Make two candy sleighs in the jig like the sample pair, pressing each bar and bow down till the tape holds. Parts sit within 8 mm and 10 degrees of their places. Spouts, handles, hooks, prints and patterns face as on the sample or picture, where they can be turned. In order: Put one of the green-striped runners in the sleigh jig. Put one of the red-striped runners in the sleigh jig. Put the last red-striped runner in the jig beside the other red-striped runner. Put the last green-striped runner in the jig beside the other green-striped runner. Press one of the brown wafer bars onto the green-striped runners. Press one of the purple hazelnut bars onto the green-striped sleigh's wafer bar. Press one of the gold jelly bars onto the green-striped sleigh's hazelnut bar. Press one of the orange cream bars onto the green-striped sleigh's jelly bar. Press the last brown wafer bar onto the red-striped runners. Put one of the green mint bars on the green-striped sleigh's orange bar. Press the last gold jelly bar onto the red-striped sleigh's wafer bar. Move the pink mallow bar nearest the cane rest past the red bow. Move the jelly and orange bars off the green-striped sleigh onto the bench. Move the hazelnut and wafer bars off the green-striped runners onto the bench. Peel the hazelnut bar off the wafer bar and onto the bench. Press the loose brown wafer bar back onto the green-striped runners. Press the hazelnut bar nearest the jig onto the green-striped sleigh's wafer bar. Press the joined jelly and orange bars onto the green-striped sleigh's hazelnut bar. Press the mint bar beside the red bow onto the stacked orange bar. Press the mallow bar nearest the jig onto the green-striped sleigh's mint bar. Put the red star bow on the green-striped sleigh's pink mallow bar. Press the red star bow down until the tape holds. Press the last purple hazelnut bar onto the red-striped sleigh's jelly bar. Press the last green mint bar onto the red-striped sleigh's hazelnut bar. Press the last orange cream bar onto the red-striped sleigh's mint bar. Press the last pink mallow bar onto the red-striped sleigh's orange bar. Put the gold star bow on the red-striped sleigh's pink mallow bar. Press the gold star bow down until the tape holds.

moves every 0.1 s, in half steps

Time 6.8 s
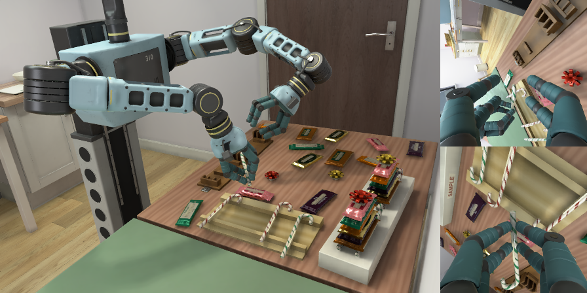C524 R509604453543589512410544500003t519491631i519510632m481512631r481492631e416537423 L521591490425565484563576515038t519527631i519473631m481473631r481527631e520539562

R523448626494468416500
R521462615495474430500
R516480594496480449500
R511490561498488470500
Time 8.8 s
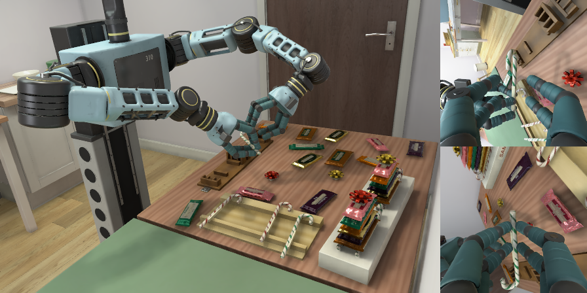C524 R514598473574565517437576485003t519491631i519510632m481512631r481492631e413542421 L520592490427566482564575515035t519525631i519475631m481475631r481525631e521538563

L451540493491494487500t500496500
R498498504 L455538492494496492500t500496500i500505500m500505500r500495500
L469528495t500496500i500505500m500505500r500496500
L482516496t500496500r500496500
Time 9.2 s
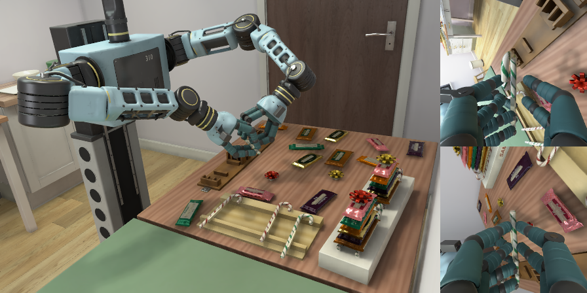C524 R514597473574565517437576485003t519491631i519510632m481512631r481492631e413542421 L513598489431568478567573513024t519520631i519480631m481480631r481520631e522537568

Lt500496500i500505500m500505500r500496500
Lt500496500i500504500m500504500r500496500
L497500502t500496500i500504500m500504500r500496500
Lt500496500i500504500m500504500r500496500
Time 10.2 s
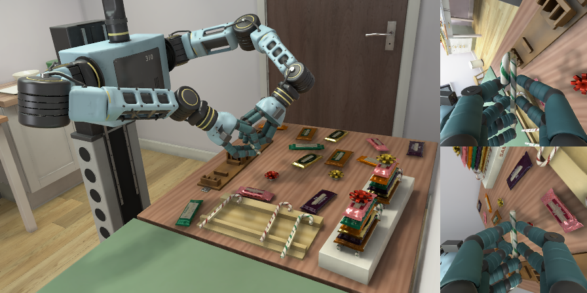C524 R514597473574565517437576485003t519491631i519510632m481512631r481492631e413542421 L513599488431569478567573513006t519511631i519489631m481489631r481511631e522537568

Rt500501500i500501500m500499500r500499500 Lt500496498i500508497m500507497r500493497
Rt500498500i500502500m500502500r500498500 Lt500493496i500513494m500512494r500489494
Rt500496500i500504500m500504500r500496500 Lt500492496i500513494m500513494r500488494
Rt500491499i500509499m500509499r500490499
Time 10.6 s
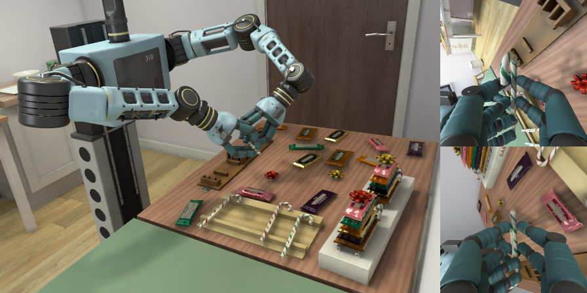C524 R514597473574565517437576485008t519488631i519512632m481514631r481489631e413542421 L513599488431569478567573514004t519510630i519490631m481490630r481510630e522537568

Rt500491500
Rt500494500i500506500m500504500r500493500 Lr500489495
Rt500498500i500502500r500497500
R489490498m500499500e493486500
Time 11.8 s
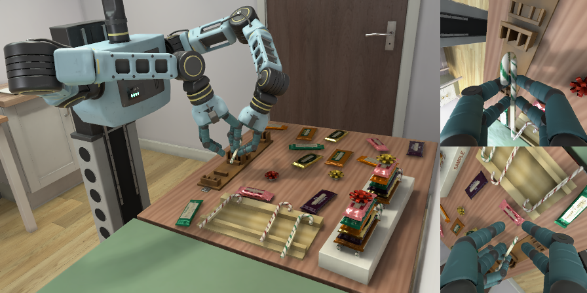C524 R497589460528596506407529478023t519481631i519519631m481519631r481481631e411527424 L505611499455589505585544472004t519510630i519490631m481490630r481510630e520531566

R459498463484498570500 L467552540506568464500
R470506475489500550500 L476538529505548477500
L487522516
R492502496496500512500
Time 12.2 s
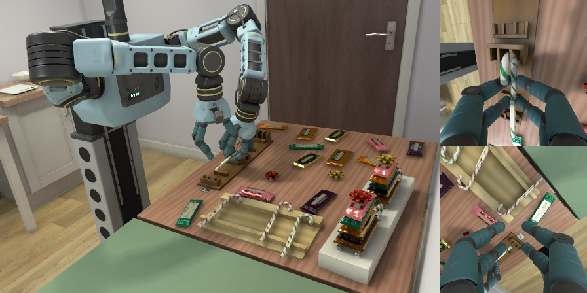C524 R492590455501600501403502477023t519481631i519519631m481519631r481481631e419524428 L502618503471594517580534450004t519510630i519490631m481490630r481510630e518529562

hold
hold
hold
L497516502501500502500
L495530503505500504500
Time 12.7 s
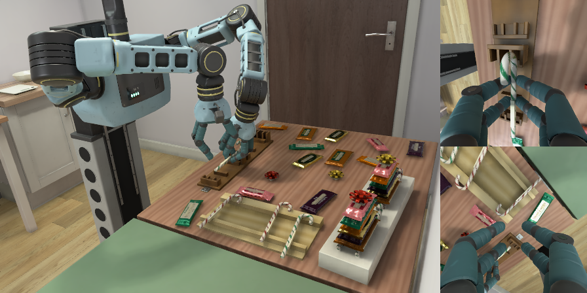C524 R491590455500600500403500477023t519481631i519519631m481519631r481481631e420524428 L502618504471594518580534450004t519510630i519490631m481490630r481510630e517529561

L496538505
L498536504
L500526503
L498518504e506520501
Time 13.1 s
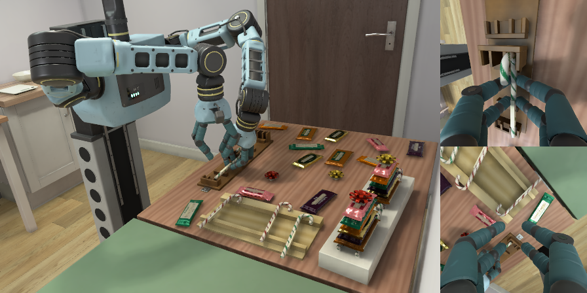C524 R491590455500600500403500477023t519481631i519519631m481519631r481481631e420524428 L502624504469593520579537451004t519510630i519490631m481490630r481510630e518533559

hold
L501504504
L501502504
hold
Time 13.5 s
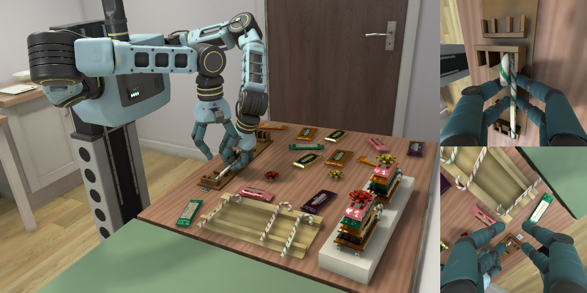C524 R491590455500600501403500477023t519481631i519519631m481519631r481481631e420524428 L501625504469593520579537451003t519510630i519490631m481490630r481510630e518535559

hold
L502500506
L503500508
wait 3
R514516485499508498500t500499500i500501500m500501500r500499500 Lt500495499i500509496m500509497r500492497
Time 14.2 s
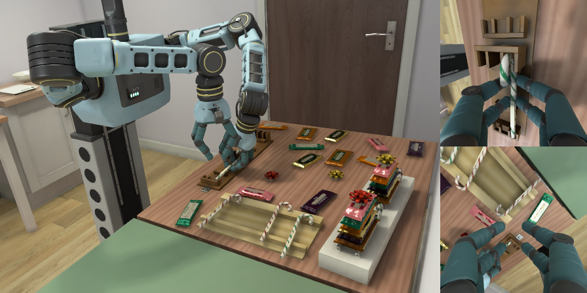C524 R491590455500600501403501477023t519481631i519519631m481519631r481481631e420524428 L501625504469593520579537451003t518510630i519490631m481490630r481510630e518535559

R529534462497518495500 Lt500498500i500503499m500503499r500497499
R548556434496534491500 Lt500501500i500499500m500499500r500501500
R562570414495546486500 L502500506t500503500i500497500m500497500r500503500
R568580405496556483500 L502498506t500505500i500495500m500495500r500505500
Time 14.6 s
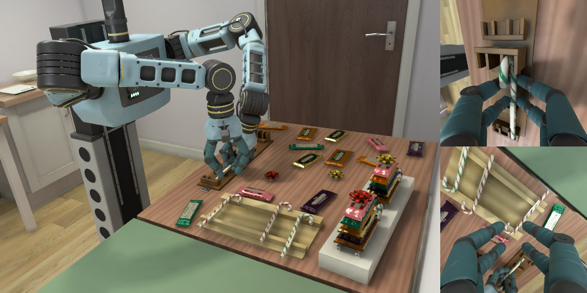C524 R499600444505600499400505497024t519480631i519520631m481520631r481480631e423528428 L502626505469593520579537451008t518512631i519488631m481488631r481512631e519535560

R570584401496562481500e537546503 L502490503t500504500
R570586399498562480500e540548508 L508466497i500496500m500496500
R567586401498558480500 L512440496t500502500i500497500r500502500
R556576416497546482500 L509408513498500497500t500502500m500498500r500502500
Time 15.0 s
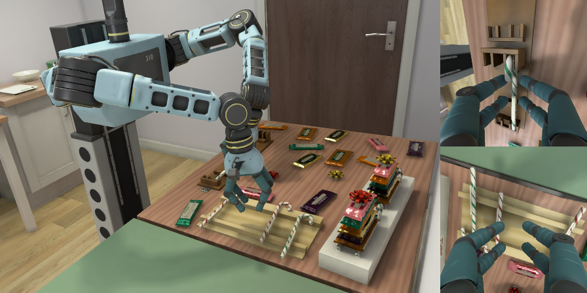C524 R511614427513599495406514530025t519480631i519520631m481520631r481480631e429536429 L503619504469593520579536451016t518516631i519484631m481484631r481516631e518533561

R542562438498534487500 L500384534495500493500
R525538463499520491500 L491370556493500490500
L485368565494500487500
L488366565492500486500
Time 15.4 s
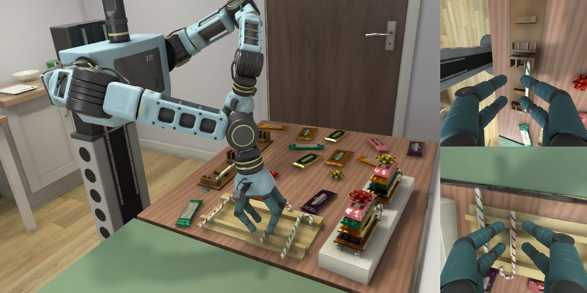C524 R515620420517598493410518541025t519480631i519520631m481520631r481480631e433542430 L503599512475596515581529450018t518517631i519483631m481483631r481517631e518520573

L496364560492500486500e471430590
L508360549491500484500
L519360538491500484500
L534360527491500484500
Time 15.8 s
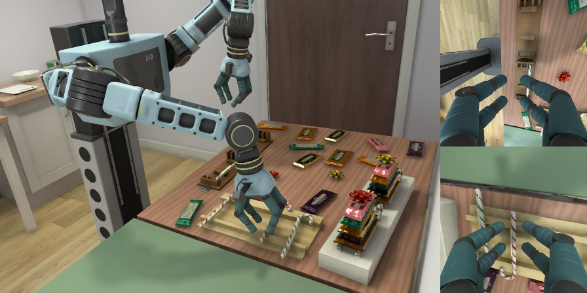C524 R515621420517598492411519541025t519480631i519520631m481520631r481480631e433542430 L505576520484598509584518448018t518517631i519483631m481483631r481517631e513509589

L547374518491500484500
L551444513491500484500
L547526511493500483500e503508518
L533598508493500483500e514520510
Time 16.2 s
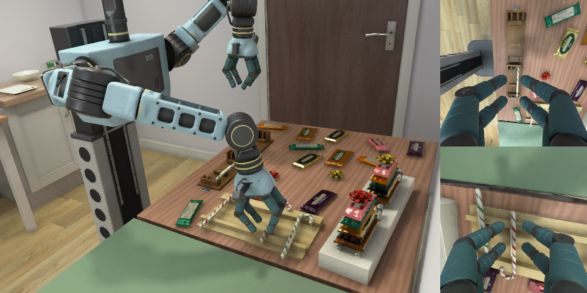C524 R515621420517598492411519541025t519480631i519520631m481520631r481480631e433542430 L512567521492600505585509448018t518517631i519483631m481483631r481517631e510507595

L517628507492502486500e520526503
L506620505494502487500
L499596506494500492500
L498558504
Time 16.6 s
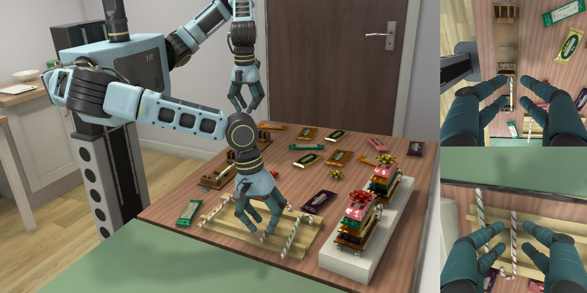C524 R516621420517598492411519541025t519480631i519520631m481520631r481480631e433542430 L515588522500600501585501447018t518517631i519483631m481483631r481517631e513511595

L497528502498500497500
hold
hold
hold
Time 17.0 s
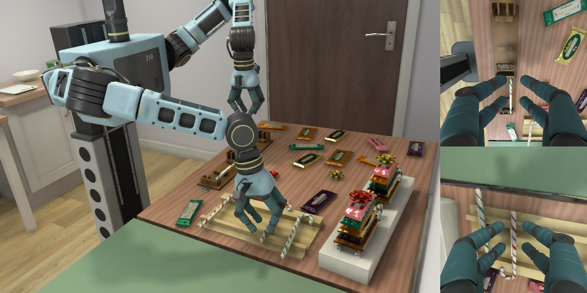C524 R516621420517598492411519541025t519480631i519520631m481520631r481480631e433542430 L515590522501600500585500447018t518517631i519483631m481483631r481517631e514512595

R499514498t500504500i500494500m500495500r500505500 L503498483492486513500t500507500i500493500m500493500r500507500
R501528494499500498500 L509498464486472529500t500510500i500490500m500490500r500510500
R501528494t500504500m500495500 L514500448480452548500m500491500
R500518497t500504500i500494500m500495500r500505500 L518502438481442563500
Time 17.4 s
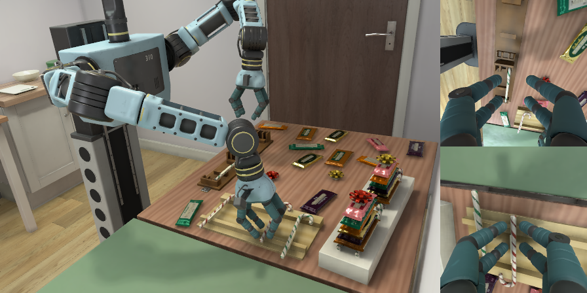C524 R516624419518598492411519541015t519484631i519515631m481516631r481484631e434544431 L516590516483598492592513463036t518526631i519474631m481474631r481525631e516515594

R500506500t500504500i500494500m500495500r500505500 L519502437483434573500
Rt500504500i500494500m500495500r500505500 L518502438487434578500
Rt500504500i500494500m500495500r500505500 L518504438493436583500
Rt500504500i500494500m500495500r500502500 L518506438497440586500
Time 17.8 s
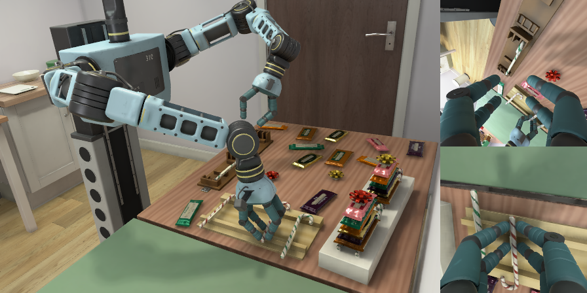C524 R516625419518598492411520541006t519488631i519510632m481512632r481488631e434544431 L518590505448582474585553495038t518527631i519473631m481473631r481527631e522526591

Rt500501500i500497499m500498499r500502499 L518510436503444591500
Rt500504498i500492496m500493497r500507497 L517512434507450589500
R498494501t500507496i500488493m500488494r500513494 L513516442508462577500
R497486502t500508496i500487493m500487494r500514494 L509518454509474560500
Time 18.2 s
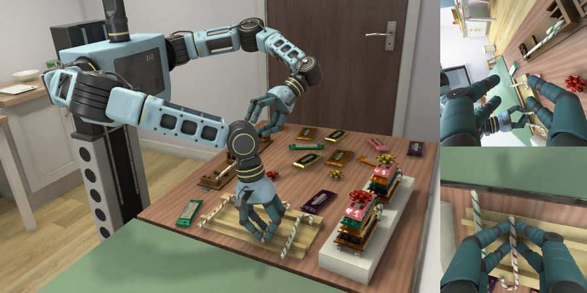C524 R516625419518598492411520541004t519489630i519508631m481510631r481489631e434544431 L521592494424552460549585517038t518527631i519473631m481473631r481527631e525541582

R497464510500498500500 L502512472504486537500
R496444525500492497500 L498506487
R497430558504476492500 L498500497499496506500
R498428594508456484500
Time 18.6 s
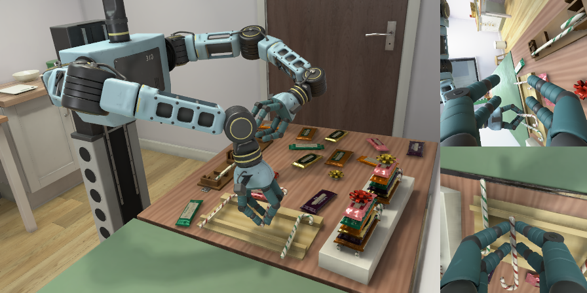C524 R516617423520598493409521537003t519489630i519508631m481510631r481489631e432540430 L521593491420543458538590520038t518527631i519473631m481473631r481527631e525547577

R499430616510440476500
R499434626510430469500
R498438629507426465500
R500440630504424460500e467496484
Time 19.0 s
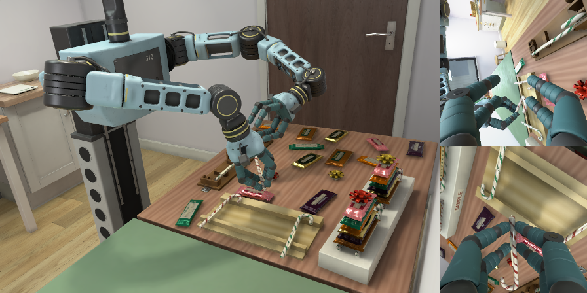C524 R517606443535593507406535503003t519489630i519508631m481510631r481489631e424536426 L521593491421543457538590521038t518527631i519473631m481473631r481527631e525547577

R499444633503428459500e475498489
R499448633500434458500e487496495
R500464618500446466500
R500480596500460473500
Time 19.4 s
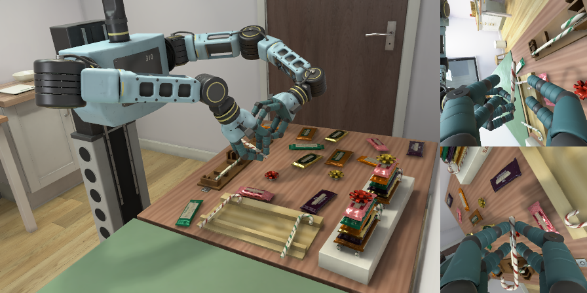C524 R518597466550583524424555467003t519489630i519508631m481510631r481489631e421535425 L521593491421543457538590521038t518527631i519473631m481473631r481527631e525547577

R499492560
R498498531501490492500
hold
hold
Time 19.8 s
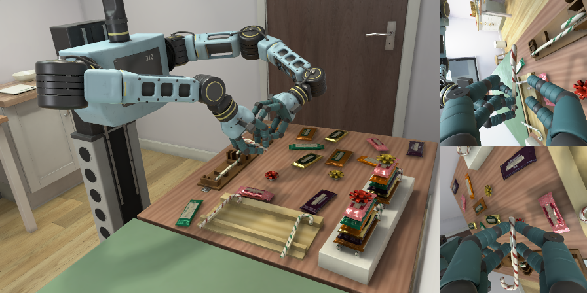C524 R518597472553580528429559462003t519489630i519508631m481510631r481489631e421535425 L521593491421543457538590521038t518527631i519473631m481473631r481527631e525547577

hold
L478508493501498492500t500496500i500505500m500505500r500496500
L460516485503496483500e498476511
L449522480503494483500t500496500m500505500r500496500e501478504
L453522479t500496500i500505500m500505500r500496500
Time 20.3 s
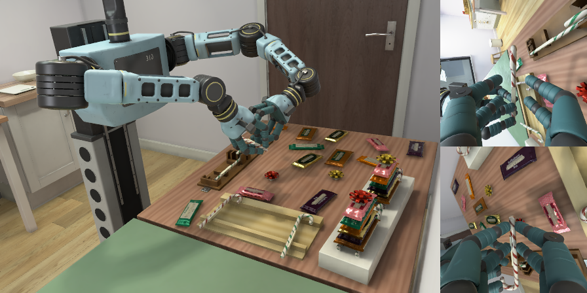C524 R518597472552580528429559462003t519489630i519508631m481510631r481489631e421536425 L516595489424549456543587522030t518523631i519477631m481477631r481524631e525544579

L468516486t500496500i500505500m500505500r500496500
L481510491t500496500m500505500r500496500
Lt500496500i500505500m500505500r500496500
Lt500496500i500505500m500505500r500496500
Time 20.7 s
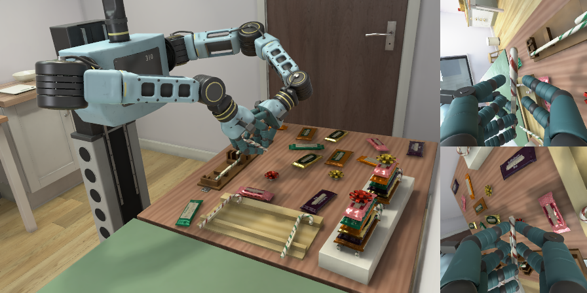C524 R518597472553580528429559462003t519489630i519508631m481510631r481489631e421536425 L512598487426550456545587523021t518519631i519482631m481482631r481520631e525544578

Lt500496500m500505500r500496500
Lt500496500i500505500m500505500r500496500
Lt500496500i500505500m500505500r500496500
Lt500496500m500505500r500496500
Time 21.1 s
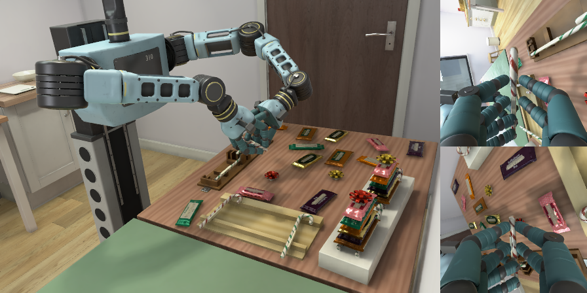C524 R518597472553580528429559462003t519489630i519508631m481510631r481489631e421536425 L512598487426550456545587523011t518514631i519487631m481488631r481515631e525544578

Lt500496500i500505500m500505500r500496500
Lt500496500i500505500m500501500r500502500
Rt500503499i500494497m500493497r500506497 Lt500501500i500505500
R498498501t500501500i500501500m500499500r500499500 Lt500498499i500504498m500506498r500497499
Rt500498500i500502500m500502500r500498500 Lt500495498i500508496m500511496r500490497
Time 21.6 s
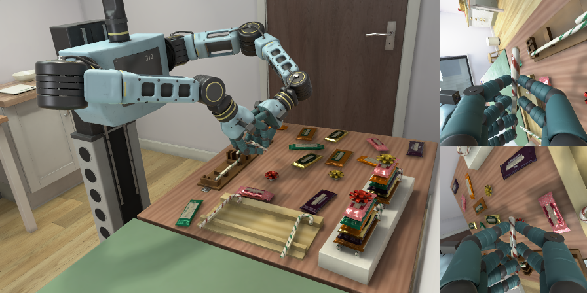C524 R518597472553580528429559462005t519488630i519509631m481511631r481489631e421536425 L512598487426550456545587523006t518513631i519491632m481490631r481515631e525544578

Rt500496500i500504500m500504500r500496500 Lt500490496i500511494m500514494r500486495
Rt500491500i500511500m500509500r500492500 Lm500512494
hold
Rt500495501i500508500m500506500 Lt500492497i500511495
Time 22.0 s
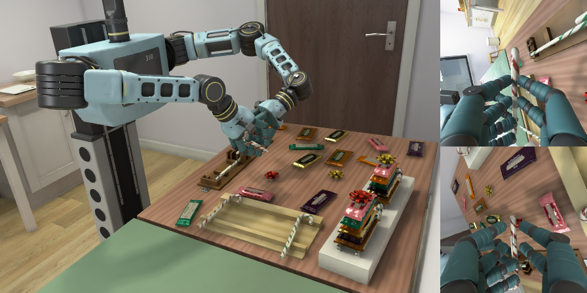C524 R518597472553580528429559462020t519481630i519517631m481518631r481482631e421536425 L512598487426550456545587523004t518511630i519491631m481492631r481512630e525544578

Ri500503500 Lm500511495
R489488495
R474466487
R451468466501510509500 L498502518499504491500
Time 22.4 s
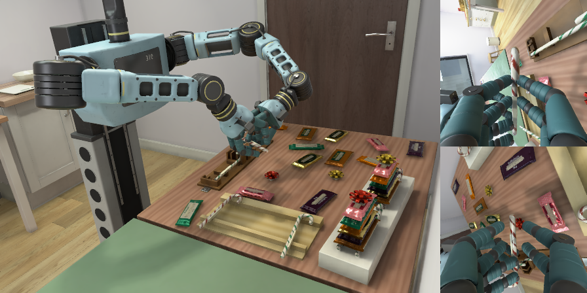C524 R517595471553580528429559462025t519479631i519520631m481520631r481480631e420535424 L512598487426550456544587523003t518511630i519491631m481492631r481512630e525544578

R432496438506526525500 L499506547497510478500
R422534421509546543500 L501512585494520457500
R420558415509562555500 L505516617492532437500
R425570416507574561500e492496499 L506520636493546421500
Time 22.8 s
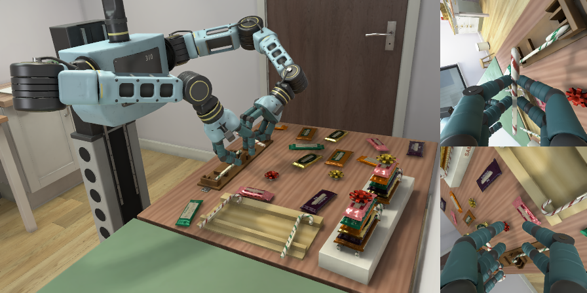C524 R505598460542588522413546482025t519480631i519520631m481520631r481480631e411535422 L513600498433563460563576516003t518511630i519491631m481492631r481512630e525539588

R428574419502582562500e509490506 L504520644495556413500e475450606
R429576418496586560500 L503522643502564413500e473472603
R428580416491586556500 L504526640507570414500e472496599
R434576422488578548500 L505534639515574418500e473516590
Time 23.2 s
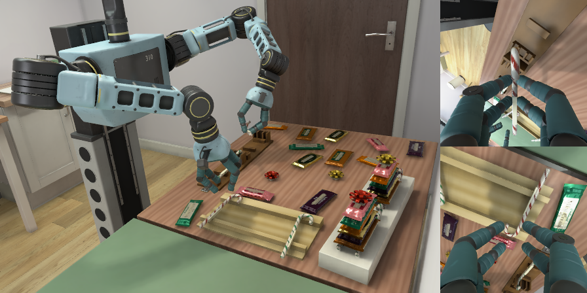C524 R493611446517598509405514526025t519480631i519520631m481520631r481480631e412534422 L515605522460589477592538487003t518511630i519491631m481492631r481512630e521533607

R444570435488562538500e520522500 L507546637520574422500e473528583
R460552455489542525500e512528496 L507554623522566435500e476538566
R477530475 L504558595521552451500e485540545
L501548560517536468500e495534523
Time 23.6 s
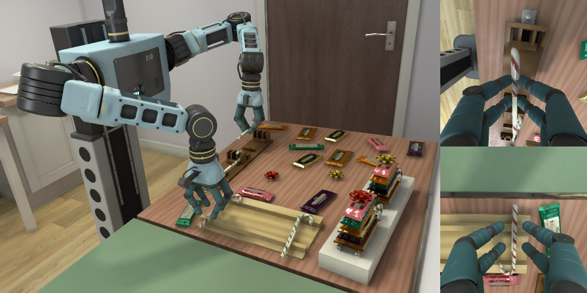C524 R485620437502600501414501551025t519480631i519520631m481520631r481480631e414537422 L517612541490599494590507457003t518511630i519491631m481492631r481512630e517538620

L500530532
hold
L498504504502502496500
hold
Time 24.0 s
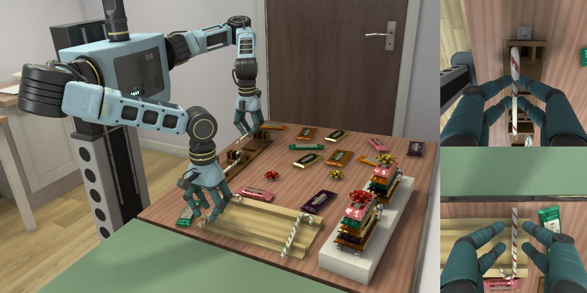C524 R485621436500600500415501553025t519480631i519520631m481520631r481480631e414537422 L517617547500600500585500447003t518511630i519491631m481492631r481512630e517541621

hold
hold
L497514502498502497500
L495530503497504495500
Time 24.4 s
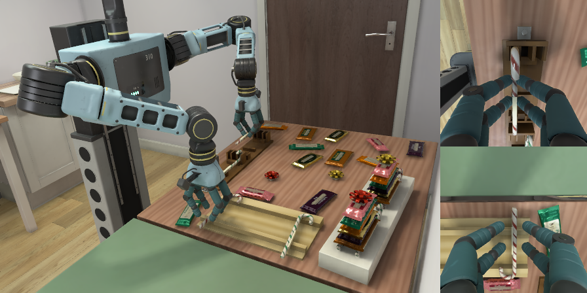C524 R485621436500600500415501553025t519480631i519520631m481520631r481480631e415537422 L517618547501600500585499447003t518511630i519491631m481492631r481512630e517541621

L495538503497504495500e501524504
L495536503
L497528502
L500518503
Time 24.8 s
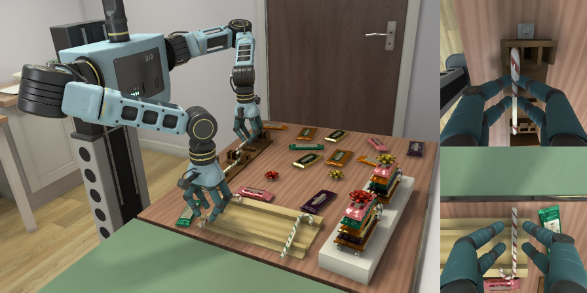C524 R485621436500600500415501553025t519480631i519520631m481520631r481480631e414537422 L517624548503600498584497445003t518511630i519491631m481492631r481512630e517545621

hold
L500504503
L500502503
hold
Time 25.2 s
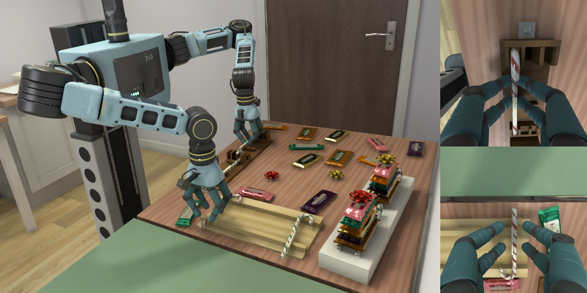C524 R484621436501600500415501553025t519480631i519520631m481520631r481480631e414537422 L517625547503600498583497445003t518511630i519491631m481492631r481512630e517545621

hold
L501500504
L502500506500498500500
Lm500510496
hold
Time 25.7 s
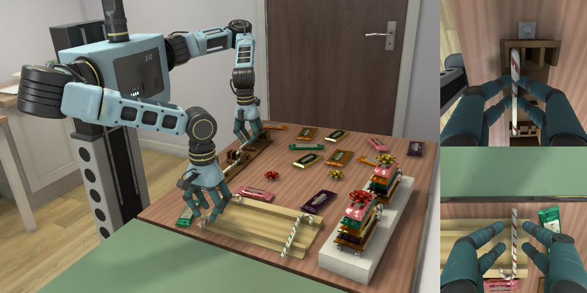C524 R484621436501600500415501553025t519480631i519520631m481520631r481480631e414537422 L517625547503600498584496446003t518511630i519491631m481492631r481512630e517545621

hold
L502500506
L503500508
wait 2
R498514504500502500500t500506500i500494500m500494500r500505500 L503500508500498500500t500494498i500508496m500508497r500492497
R496528505 Lt500498499i500503499m500503499r500497499
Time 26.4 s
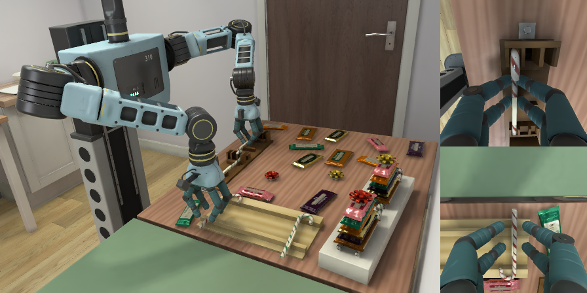C524 R484621436501600500415501553023t519480631i519520631m481520631r481480631e414538422 L517625548503600498584496446004t518511631i519491631m481492631r481511630e517545622

R496528505t500506500 Lt500501500i500499500m500499500r500501500
Rt500506500i500494500m500494500r500505500 Lt500503500i500497500m500497500r500503500
R500504503t500506500i500494500m500494500r500505500 L502498506t500505500i500495500m500495500r500505500
Rt500506500i500494500m500494500r500505500 L501490502t500507500i500491500m500490499r500508500
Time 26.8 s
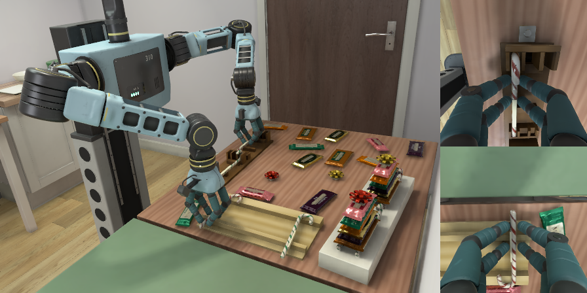C524 R484625437500600500416500554008t519488631i519513631m481513631r481486631e415539422 L518625549503600498584497446009t518514631i519489631m481489631r481514630e516545622

Rt500506500i500494500m500494500r500505500 L501466494t501505500m500492499r500505500
Rt500502499i500498499m500498499r500501500 L504440485498498504500i500495500m500495500r500502501
Rt500504498i500492497m500493497r500506498 L495426459491482521500
Rt500507496i500487494m500489495r500511495 L487422430481462543500
